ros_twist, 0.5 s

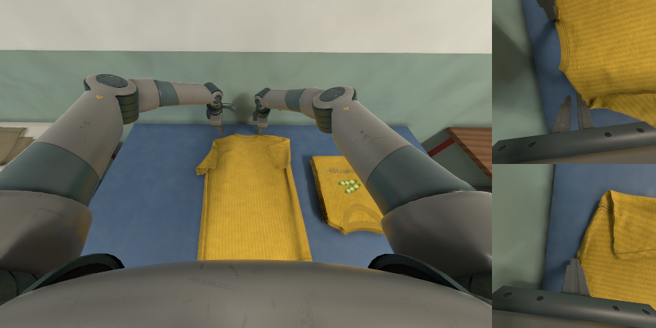R 811 -79 29, 21 0 -98, -98 0 -21, 0. L 777 138 65, 17 -1 -98, -98 -1 -17, 14. Base. Head 0 56. Camera 129 1 715, 55 0 -83, 0 -100 0

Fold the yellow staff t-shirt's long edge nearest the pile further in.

right_twist: {linear: {x: 0.000, y: -0.001, z: 0.051}, angular: {x: 0.00, y: 0.00, z: 0.00}}
right_gripper: {position: 0.000}
left_twist: {linear: {x: 0.000, y: 0.000, z: 0.000}, angular: {x: 0.00, y: 0.00, z: 0.00}}
left_gripper: {position: 0.014}
cmd_vel: {linear: {x: 0.000, y: 0.000}, angular: {z: 0.000}}
head: {pan: 0.00, tilt: 0.00}
